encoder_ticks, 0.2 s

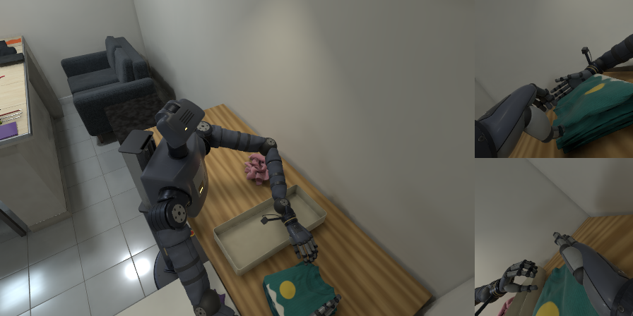R joints 32 34 -4 48 127 -82 -9, 587 -313 902, -17 99 4, 98 16 7, 28, tips 56 104 75, 27 144 97, 5 150 107, -18 145 97, -40 123 85. L joints 75 14 -98 88 -9 -19 88, 566 -189 904, 34 -54 -77, -41 65 -64, 42, tips 15 -18 125, 21 -75 126, 4 -75 125, -12 -76 122, -27 -78 109. Torso joints 643. Base. Camera 380 -677 1896, -11 71 -69, 99 15 0
2411,2438,1997,2594,3490,1110,1948,28,56,104,75,27,144,97,5,150,107,-18,145,97,-40,123,85,2899,2203,932,3049,1950,1837,3050,42,15,-18,125,21,-75,126,4,-75,125,-12,-76,122,-27,-78,109,643,0,0,2048

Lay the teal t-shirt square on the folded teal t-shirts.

2411,2438,1997,2594,3490,1110,1949,28,56,103,75,27,143,97,5,153,102,-18,145,97,-40,123,85,2883,2197,939,3036,1939,1842,3047,42,15,-18,125,21,-75,126,4,-75,126,-12,-76,122,-27,-78,109,643,0,0,2048
